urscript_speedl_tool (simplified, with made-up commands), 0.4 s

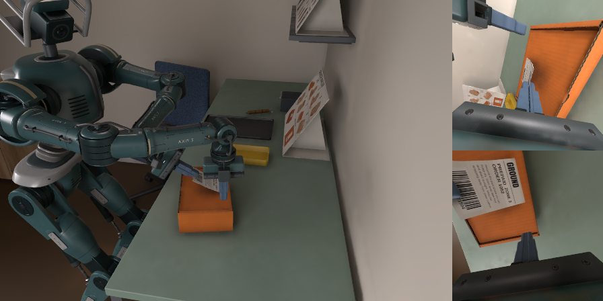R -7 604 793, 0 100 0, 100 0 6, 0. L -101 595 892, 82 57 5, -57 82 -4, 0. Base. Camera 1506, 0 50 87, 100 0 0

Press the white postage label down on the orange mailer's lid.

right: speedl(in_tool([0.170, -0.022, 0.035, 0.00, 0.00, 0.00]), a=5)
right: rq_move(255)
left: speedl(in_tool([0.000, 0.067, 0.019, 0.00, 0.00, 0.00]), a=5)
left: rq_move(255)
set_base([0.000, 0.000, 0.000])
